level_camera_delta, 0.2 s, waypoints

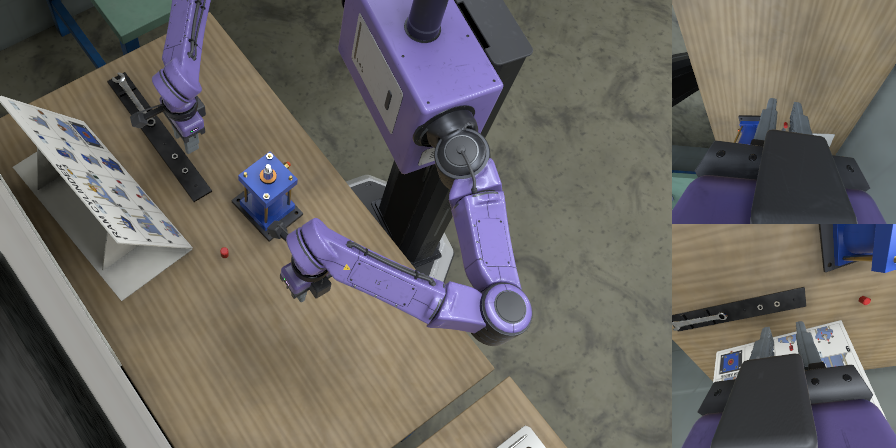R -188 1510 864, 0 100 0, 58 0 -81, 34. L 70 1427 505, 0 100 0, -83 0 -55, 22. Base. Camera 1688, 8 91 41, 100 -9 0

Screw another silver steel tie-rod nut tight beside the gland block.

R485595511500500501500 L500500501500499500500 B500500500
